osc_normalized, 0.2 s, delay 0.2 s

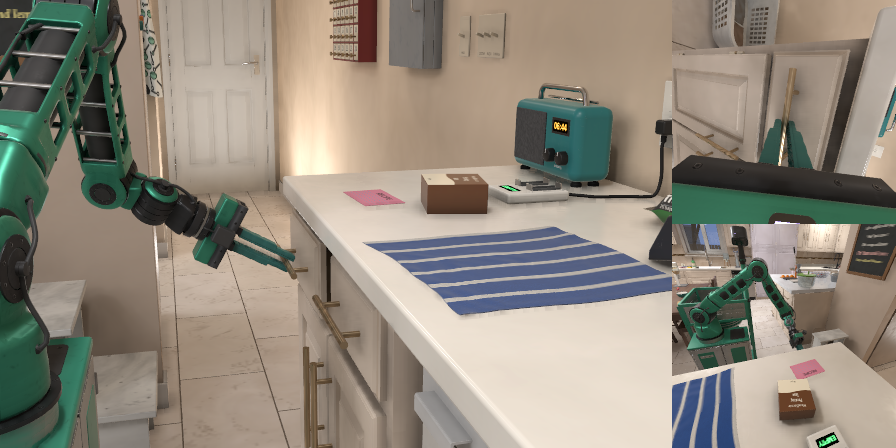R 688 486 47, 87 5 -49, 49 0 87, 12. Camera 479 -860 462, 22 94 -24, 97 -23 -1

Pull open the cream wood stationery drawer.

[-0.275, 0.001, 0.006, 0.000, 0.000, 0.000, 1.00]
